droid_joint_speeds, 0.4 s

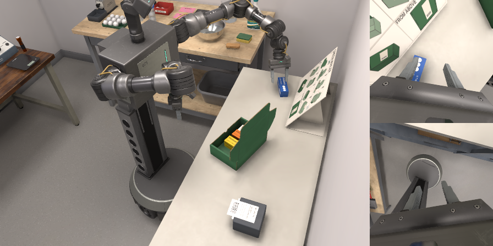R joints 106 -14 -104 138 -67 -3 21, 246 -8 142, 0 0 -100, 62 -79 0, 50. L joints 104 67 -124 82 -48 22 -119, 549 519 119, 27 -32 -91, -76 -65 0, 64. Torso joints 794. Base. Camera 1085 -848 1292, -48 50 -72, 79 61 -11

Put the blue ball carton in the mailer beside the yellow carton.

[-0.01, -0.01, -0.01, 0.00, 0.00, -0.02, 0.00, 0.54, -0.17, -0.11, 0.08, -0.72, -0.24, 0.47, -0.74, 0.42, 0.006, 0.000, 0.000, 0.000]
